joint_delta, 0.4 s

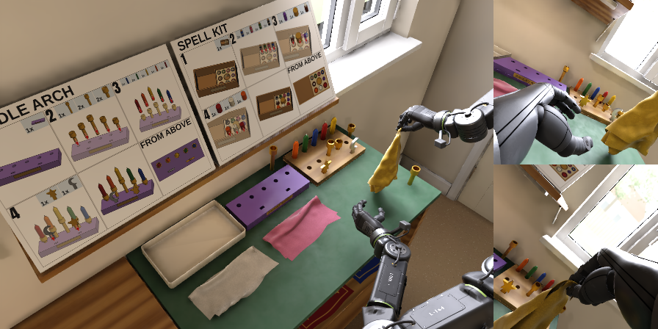R joints 138 26 -119 124 56 -71 108, 515 -42 298, 46 0 -89, 89 0 46, 0, tips 12 37 104, 19 42 106, 3 41 106, -11 38 102, -24 40 92. L joints 53 74 -87 139 -28 -38 172, 447 127 126, 37 -88 -31, -93 -37 -5, 37, tips 13 -15 104, 18 -64 105, 3 -64 105, -11 -65 102, -23 -66 92. Torso joints 650. Base. Camera 120 905 1091, 53 -45 -72, -65 -76 0

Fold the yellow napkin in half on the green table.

R526505514484518502474500t507538473i496475486m503485490r500500500l500500500 L211468785490460528521502t500500500i500498500m500499500r500500500l500499500 B500500500
